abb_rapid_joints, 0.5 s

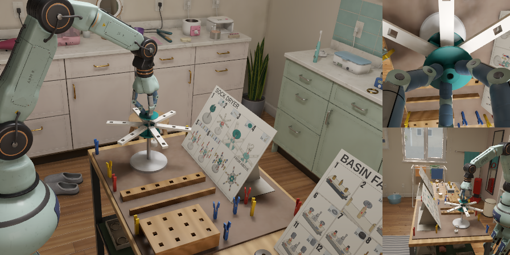R joints -15 17 101 -1 54 47, 480 129 242, 7 2 -100, 85 -52 5, 19, tips 0 -13 146, 19 10 146, -16 8 146. Torso joints 320. Base. Camera 5 -1126 910, 41 78 -48, 90 -44 6
MoveAbsJ [-15.2,17.4,100.7,-1.1,53.7,46.8], vmax, fine, tool0;
g_MoveTo 19.0;
Set_thumb [0.0,-13.3,145.9];
Set_index [18.8,10.5,146.2];
Set_middle [-15.7,8.3,146.2];
Set_torso [320.3];
Set_base [0.0,0.0,0.0];

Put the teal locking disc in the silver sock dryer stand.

MoveAbsJ [-15.1,18.0,101.2,-1.1,52.6,46.7], vmax, fine, tool0;
g_MoveTo 3.9;
Set_thumb [0.0,-7.2,142.9];
Set_index [8.7,6.3,142.2];
Set_middle [-6.5,4.3,142.0];
Set_base [-0.2,0.1,0.0];
